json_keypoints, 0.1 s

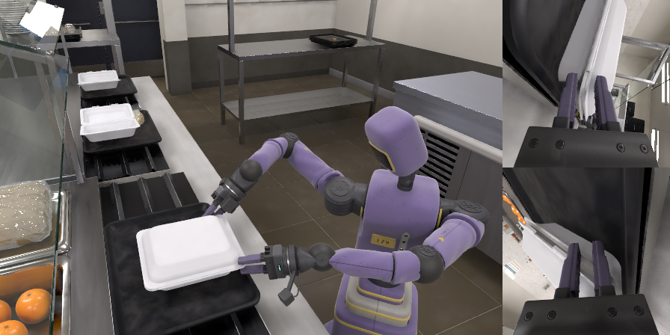R 285 -487 67, 57 -48 -67, -39 56 -73, 13. L 418 -322 72, 30 -93 -20, 6 -19 98, 18. Camera 1014 -62 680, -82 -33 -47, -38 93 0
{"right": {"points": [216.8, -429.2, 147.4, 291.4, -496.3, 79.5, 278.7, -477.9, 55.4]}, "left": {"points": [381.8, -209.9, 96.0, 419.2, -325.4, 90.5, 416.9, -318.1, 53.1]}}

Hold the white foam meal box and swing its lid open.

{"right": {"points": [217.3, -428.4, 147.3, 292.0, -495.5, 79.5, 279.3, -477.0, 55.3]}, "left": {"points": [379.8, -211.0, 96.0, 416.8, -327.3, 93.3, 414.0, -318.4, 49.3]}}
